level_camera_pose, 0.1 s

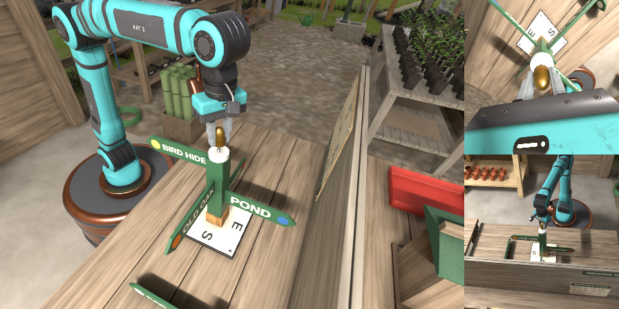R -14 353 442, 0 100 0, -86 0 -52, 29. Camera 712, 3 68 74, 100 -5 0
R497588360500600500414500448029

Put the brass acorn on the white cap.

R496589360500600500415500448000
